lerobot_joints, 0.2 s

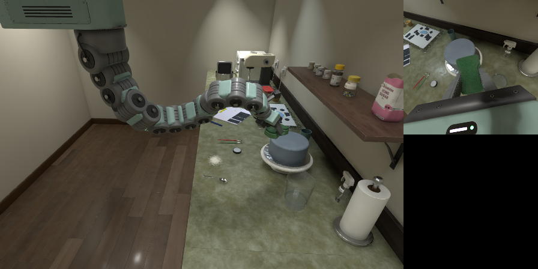R joints 22 12 -27 27 -18 -39 127, 758 99 1255, 51 45 -73, 66 -75 0, 43. Torso joints 593. Base. Camera 510 -785 1727, -7 86 -50, 100 8 0
{"j1.pos": 21.5, "j2.pos": 12.1, "j3.pos": -27.0, "j4.pos": 27.1, "j5.pos": -17.8, "j6.pos": -39.3, "j7.pos": 127.3, "grip.pos": 40, "t1.pos": 593.0, "forward.pos": 0.0, "left.pos": 0.0, "turn_left.pos": 0.0}

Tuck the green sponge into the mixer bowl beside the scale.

{"j1.pos": 21.6, "j2.pos": 12.0, "j3.pos": -27.0, "j4.pos": 27.1, "j5.pos": -17.5, "j6.pos": -39.4, "j7.pos": 127.0, "grip.pos": 38, "t1.pos": 592.9, "forward.pos": 0.0, "left.pos": 0.2, "turn_left.pos": 0.0}
